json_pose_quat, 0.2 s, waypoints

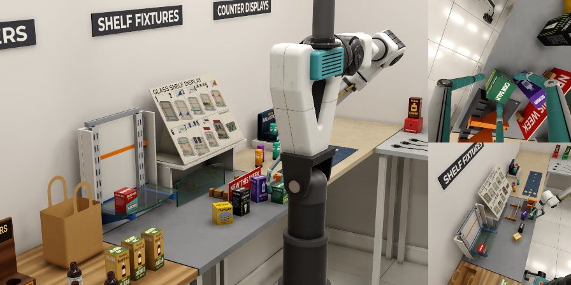R 377 -519 48, 24 1 -97, 97 3 24, 80, tips 0 -46 200, 40 23 199, -40 23 199. Base. Camera -739 1393 837, 57 -77 -27, -80 -59 -1
{"arm": {"position": [0.377, -0.519, 0.048], "rotation": [0.082, 0.692, 0.712, 0.088], "gripper": 0.080, "thumb": [0.000, -0.046, 0.200], "index": [0.040, 0.023, 0.199], "middle": [-0.040, 0.023, 0.199]}, "base": [0.000, 0.000, 0.000]}

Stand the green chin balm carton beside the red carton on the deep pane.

{"arm": {"position": [0.376, -0.519, 0.044]}}
